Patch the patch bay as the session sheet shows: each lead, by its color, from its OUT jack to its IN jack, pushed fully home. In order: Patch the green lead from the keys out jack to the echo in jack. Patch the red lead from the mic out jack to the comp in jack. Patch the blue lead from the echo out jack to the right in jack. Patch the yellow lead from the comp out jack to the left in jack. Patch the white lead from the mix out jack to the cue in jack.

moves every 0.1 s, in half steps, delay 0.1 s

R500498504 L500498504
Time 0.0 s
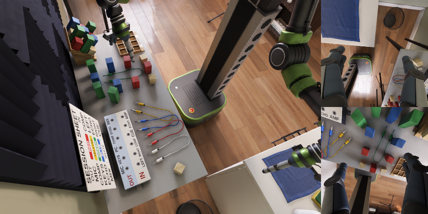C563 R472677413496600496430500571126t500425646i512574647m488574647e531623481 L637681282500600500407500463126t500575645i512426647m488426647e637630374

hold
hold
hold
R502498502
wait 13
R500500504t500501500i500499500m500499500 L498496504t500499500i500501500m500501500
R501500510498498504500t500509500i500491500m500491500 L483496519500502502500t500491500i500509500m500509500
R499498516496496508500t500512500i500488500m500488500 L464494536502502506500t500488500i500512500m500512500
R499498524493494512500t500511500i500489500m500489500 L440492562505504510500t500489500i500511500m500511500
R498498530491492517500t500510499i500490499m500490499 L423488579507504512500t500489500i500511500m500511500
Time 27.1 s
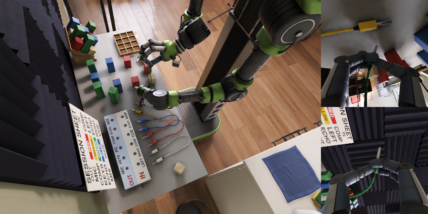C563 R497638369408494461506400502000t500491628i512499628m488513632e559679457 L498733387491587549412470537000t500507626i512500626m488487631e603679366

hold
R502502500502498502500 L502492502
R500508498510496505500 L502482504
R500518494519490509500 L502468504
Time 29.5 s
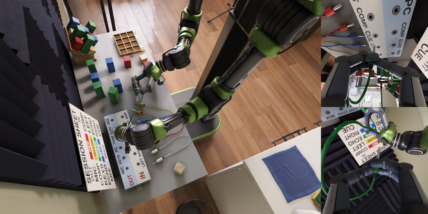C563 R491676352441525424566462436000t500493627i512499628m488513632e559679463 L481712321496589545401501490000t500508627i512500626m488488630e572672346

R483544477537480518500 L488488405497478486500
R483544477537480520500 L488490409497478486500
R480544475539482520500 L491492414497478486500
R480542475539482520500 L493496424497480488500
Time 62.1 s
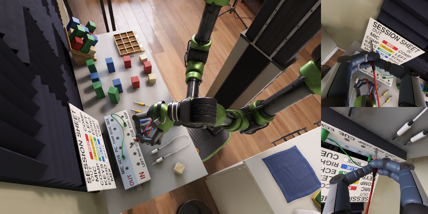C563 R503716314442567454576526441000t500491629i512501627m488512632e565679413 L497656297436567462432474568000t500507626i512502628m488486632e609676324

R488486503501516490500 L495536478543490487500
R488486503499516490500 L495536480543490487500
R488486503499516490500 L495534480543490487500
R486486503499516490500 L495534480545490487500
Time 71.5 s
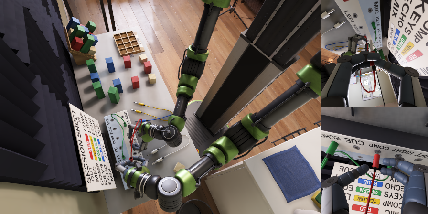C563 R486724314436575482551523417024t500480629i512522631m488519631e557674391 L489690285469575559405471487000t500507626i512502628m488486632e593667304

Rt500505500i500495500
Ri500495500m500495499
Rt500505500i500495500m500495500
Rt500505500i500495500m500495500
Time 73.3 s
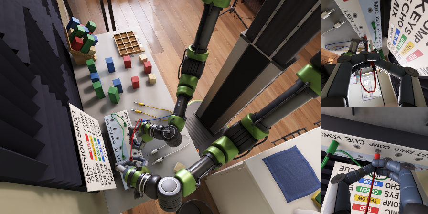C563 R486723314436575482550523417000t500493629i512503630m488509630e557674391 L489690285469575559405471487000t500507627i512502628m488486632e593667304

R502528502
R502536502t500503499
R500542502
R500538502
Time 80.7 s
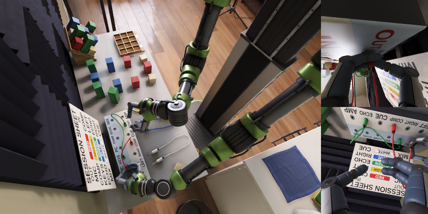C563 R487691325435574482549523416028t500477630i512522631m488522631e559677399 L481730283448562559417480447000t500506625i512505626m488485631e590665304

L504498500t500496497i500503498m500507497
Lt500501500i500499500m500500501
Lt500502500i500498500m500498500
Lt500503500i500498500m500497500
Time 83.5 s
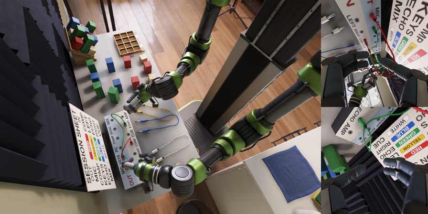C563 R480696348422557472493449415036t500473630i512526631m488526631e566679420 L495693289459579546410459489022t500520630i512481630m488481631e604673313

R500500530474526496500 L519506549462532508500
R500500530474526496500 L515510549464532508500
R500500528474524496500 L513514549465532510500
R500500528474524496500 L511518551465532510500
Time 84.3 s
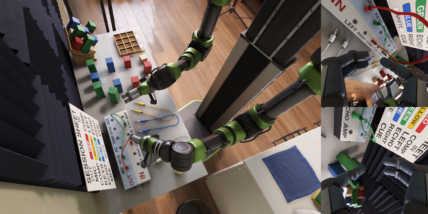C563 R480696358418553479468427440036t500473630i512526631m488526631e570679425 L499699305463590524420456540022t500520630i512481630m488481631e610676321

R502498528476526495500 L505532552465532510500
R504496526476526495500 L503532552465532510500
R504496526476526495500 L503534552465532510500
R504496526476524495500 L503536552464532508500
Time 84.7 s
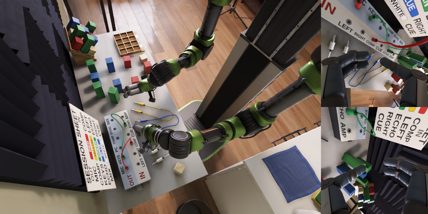C563 R480695362417553484458420456036t500473630i512526631m488526631e572679427 L499704314461591512431463562022t500520630i512481630m488481631e613677325

R504496526476524495500 L503536552464534508500
R504496526476526495500 L501536550467534510500
R504496526476526493500 L501538550467534510500
R504496526476526493500 L501540550467532510500
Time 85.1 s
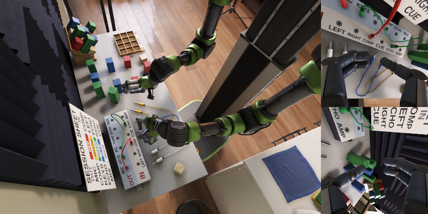C563 R480695367416553488451417475036t500473630i512526631m488526631e574679428 L499711322457590501447474581022t500520630i512481630m488481631e615678327

R503496524476526493500 L503540550465532510500
R503496524476526495500 L503538550465534510500
R503496524476526495500 L503538550467534510500
R504496526476526495500 L503540548467534510500
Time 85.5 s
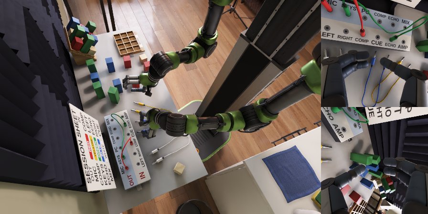C563 R480694371416555493446416494036t500473630i512526631m488526631e576678430 L499717330451587492465489593022t500520630i512481630m488481631e617678329

R503496524476526495500 L503540548467534510500
R503494524476526495500 L503540548467534510500
R503494524476524495500 L503540548467534510500
R503494524476524493500 L505540546467534510500
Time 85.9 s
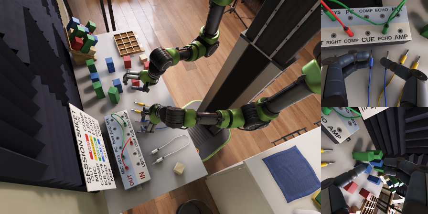C563 R480694375417556498444418514036t500473630i512526631m488526631e579678431 L499724337444582485484507598022t500520630i512481630m488481631e619679331

R505496524478526493500 L505538544467534510500
R505494522478524495500 L504536540469532510500
R505496514484518497500 L504524530476524507500
L503512516
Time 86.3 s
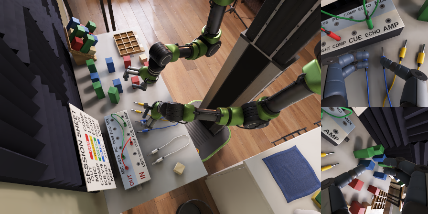C563 R481693379419559502445423532036t500473630i512526631m488526631e581678431 L499730344437575482501524597022t500520630i512481630m488481631e620679332

hold
hold
hold
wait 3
R504498500
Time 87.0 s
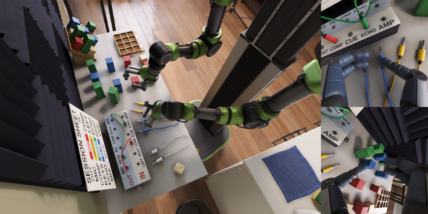C563 R481693379419559502445424534036t500473630i512526631m488526631e581678431 L499731345436575481503526596022t500520630i512481630m488481631e620679332

L502500498
hold
hold
L502498500
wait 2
R502498504496506498500 L503506510492508502500
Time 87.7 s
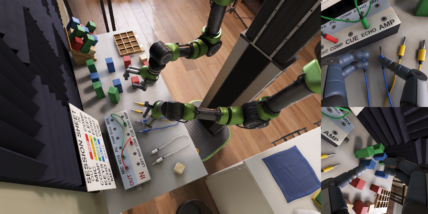C563 R481693379419559502445424534036t500473630i512526631m488526631e581677431 L499731344436575482503526597022t500520630i512481630m488481631e620679332

R505498510490510499500 L505514520486514505500
R505496512488512497500 L505518524482518505500
R505496510490510499500 L505516520486516505500
R502496506494508498500 L503508512490510503500
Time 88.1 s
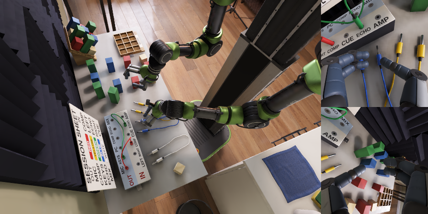C563 R482693380420560503446427541036t500473630i512526631m488526631e583677432 L499733347433572481510534594022t500520630i512481630m488481631e621679333

hold
hold
hold
L500508502
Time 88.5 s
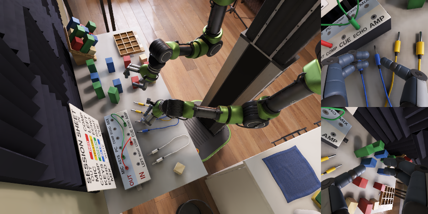C563 R481693380421561504446427543036t500473630i512526631m488526631e583677431 L499734348432571481512536593022t500520630i512481630m488481631e621679333

L500518502502498502500
L498528502
L498532502502496502500
L498530502
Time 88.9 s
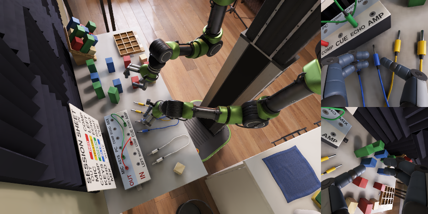C563 R482693380421561504446427543036t500473630i512526631m488526631e583677431 L499737348432571481511535593022t500520630i512481630m488481631e620679333

L500524502
L502516500
L502510500t500496500i500504500m500504500
L502506500t500495500i500505500m500505500
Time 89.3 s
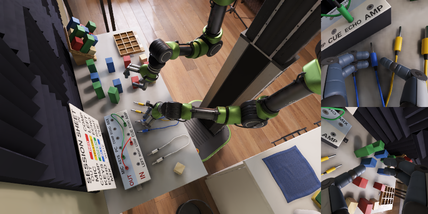C563 R482693380421561504446427543036t500473630i512526631m488526631e583677431 L498741349432571480509535593021t500519630i512482630m488481631e619679333

L502506500t500495500i500505500m500505500
L502506500t500495500i500505500m500505500
L502506500t500495500i500505500m500505500
L502506500t500495500i500505500m500505500
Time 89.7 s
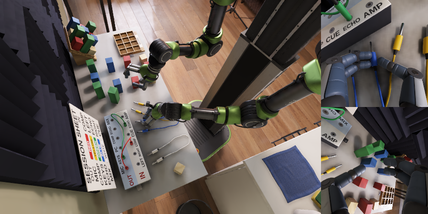C563 R482693380421561504446427543036t500473630i512526631m488526631e583677431 L498742349432571480509535593008t500513629i512488631m488487631e619679333

Lt500501500i500505500m500500499
Lt500501500i500505500m500500499
Li500505500
Li500505500
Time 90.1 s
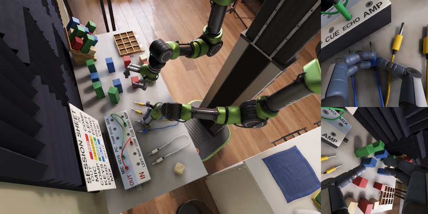C563 R482693380421561504447427543036t500473630i512526631m488526631e583677431 L498742349432571480509535593005t500512629i512494630m488487631e618678333

Li500505500
Li500505500
Lt500498499i500500499m500502499
Lt500494497i500502498m500505498
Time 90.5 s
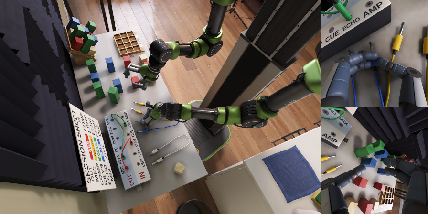C563 R482693380421561504446427543036t500473630i512526631m488526631e583677431 L498742349432571480509535593002t500512629i512498630m488487630e619679333

Lt500491495i500504497m500508497
R502500500498502498500 L502498500t500486490i500509494m500513493
R500502502498504496500 L502490502t500482485i500513490m500518489
R498506502494508494500 L500480502502500500500t500483486m500519488
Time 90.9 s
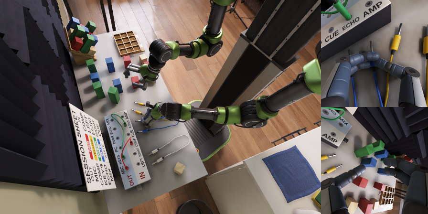C563 R482693381421562505446428544036t500473630i512526631m488526631e582677431 L498742349432571480509535593000t500507625i512502627m488486631e619679333

R496506502491512490500 L500468502t500487491i500508495m500517491
R494508502489514489500 L500464500t500490495i500504498m500514493
R494508502489516487500 L502462500t500494498i500502500m500511495
R494510502489520485500 L504458500498502502500i500501499m500510495
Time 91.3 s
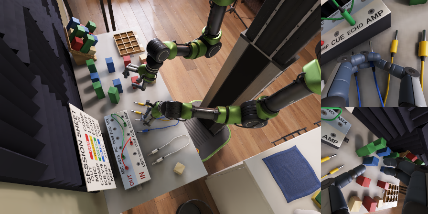C563 R480695381426566507446434552036t500473630i512526631m488526631e580678429 L498737349432571481509534594000t500507626i512502627m488486631e619679333

R494514502487524481500 L504450498496502504500t500494497
R492516500483528477500 L506440496492506506500
R492520498480530475500 L508432494491508511500
R492522496478532473500 L512428493487510513500
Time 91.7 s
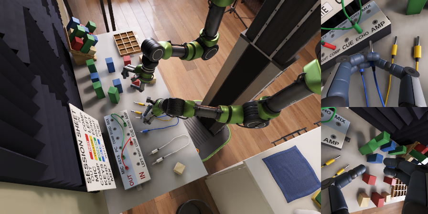C563 R479698381436576511447446565036t500473630i512526631m488526631e576679425 L499728348429568481511537592000t500507626i512501628m488486631e622679333

R496522494478532471500 L512426493483512515500
R497522490478532471500 L512424495481512515500
R501522488480532471500 L510422495479514515500
R505522484480532471500 L508422496479514517500
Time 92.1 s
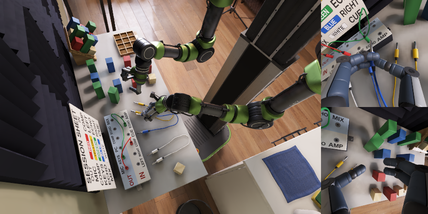C563 R479702380451586511453463580036t500473630i512526631m488526631e570679422 L500715347423560479514547587000t500507626i512501628m488486631e627679332

R509524481480534469500 L506420498477516517500
R511522479480534469500 L504420500475516518500
R513524477480534469500 L504420502475516518500
R515522475480532469500 L504420504475516520500
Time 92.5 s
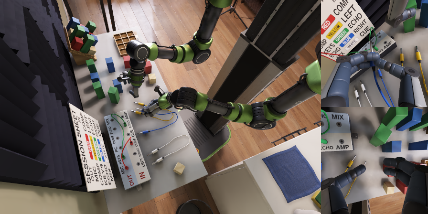C563 R480706376469595509465480591036t500473630i512526631m488526631e566679420 L501702347415549480516560578000t500507626i512501628m488486631e629679332

R515524475480532469500 L502418504473516520500
R517524475480532469500 L502418504473514520500
R516524473480532471500 L502416504473514520500
R518522471480532469500 L502418506473514518500
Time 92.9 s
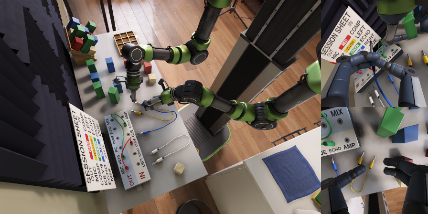C563 R483711372488599502481496598036t500473630i512526631m488526631e563679419 L500688347409536481515573567000t500507626i512501628m488486631e630679332

R518522471480532469500 L500418506473516518500
R520522471480534469500 L500418506471516518500
R520522471482534469500 L500418506471514520500
R520520471482532469500 L502418508471514520500
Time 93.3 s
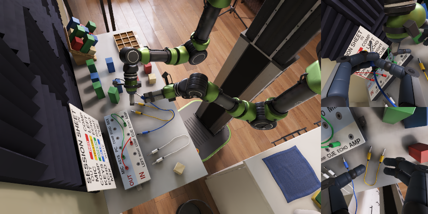C563 R486715367505600492500508600036t500473630i512526631m488526631e562679419 L500675348404524485512584553000t500507626i512501628m488486631e630679332

R518520471482532469500 L503418510473514520500
R518520471482532467500 L501418510473514518500
R518520471482532467500 L501420510473514518500
R518520471482530469500 L500422508473512518500
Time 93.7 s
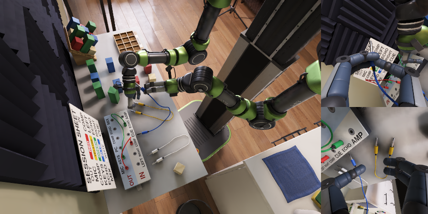C563 R489718361521596479521516596036t500473630i512526631m488526631e562679419 L500661350401511490507592538000t500507626i512501628m488486631e628679332

R516518473484528471500 L502428508475512518500
R517516477486526475500 L502436508477510515500t500493496i500504498m500511495
R515514479487524477500 L503440510479510513500
R515514481487522477500 L502446508481508513500
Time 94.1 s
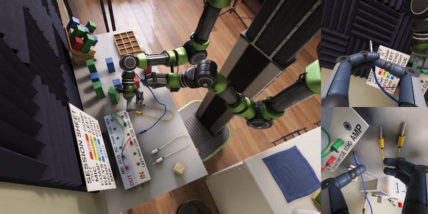C563 R492721357531589467538520590036t500473630i512526631m488526631e563679419 L500650352400502495500597525000t500507626i512501628m488486632e625679333

R513514481489522477500 L502446508483508513500
R511514483489520479500 L504450506483508511500
R509512485491518483500 L504456506485506511500
R509510487491516485500 L504464506487506509500
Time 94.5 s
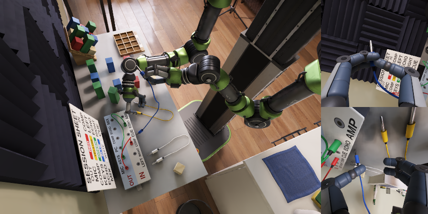C563 R494723354538582457551520584036t500473630i512526631m488526631e564679419 L500641353400495500495599515000t500507626i512501628m488486632e623679334

R507506490493512488500 L502472504490504507500
R506504494496508492500 L502480504
L502488502496500502500
L504494502498500502500
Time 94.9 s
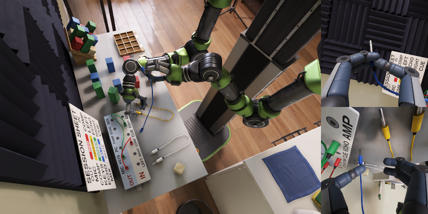C563 R495724352540578453557519580036t500473630i512526631m488526631e564679419 L500637353400492502492599511000t500507626i512501628m488486632e622679334

hold
L504498500
hold
R502498500
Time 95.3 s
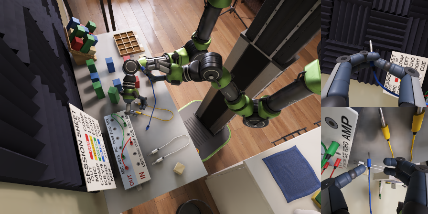C563 R495725352540578453557519580036t500473630i512526631m488526631e564679419 L500637354400491502492599510000t500507626i512501628m488486632e622679334

hold
hold
hold
hold
